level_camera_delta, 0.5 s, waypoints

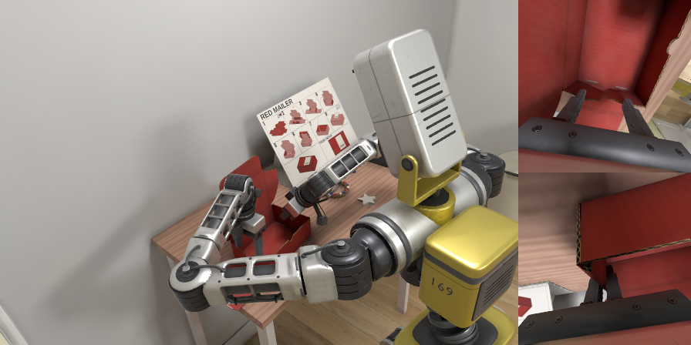R -15 796 1003, -50 77 40, -62 1 -79, 8. L -125 766 835, -2 100 1, 78 2 -62, 65. Base. Camera 843, -7 53 85, 99 12 0

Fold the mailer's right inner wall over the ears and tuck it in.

R496532500498499499516 L500516499499500499501
